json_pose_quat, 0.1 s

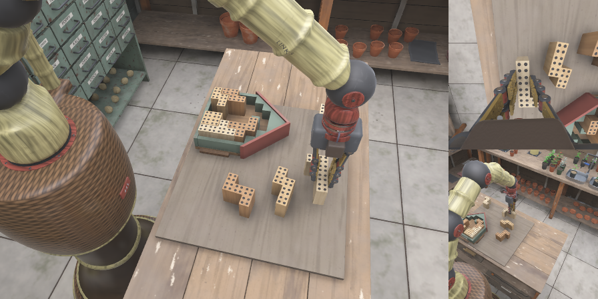R 725 38 981, 1 0 -100, -100 4 -1, 25. Base. Camera 605 -425 1646, -15 60 -78, 98 16 -6
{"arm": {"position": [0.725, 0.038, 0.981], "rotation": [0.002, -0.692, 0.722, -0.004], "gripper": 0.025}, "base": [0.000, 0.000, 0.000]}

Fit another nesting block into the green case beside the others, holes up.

{"arm": {"position": [0.680, 0.090, 1.027], "rotation": [0.000, -0.687, 0.727, 0.000], "gripper": 0.001}}
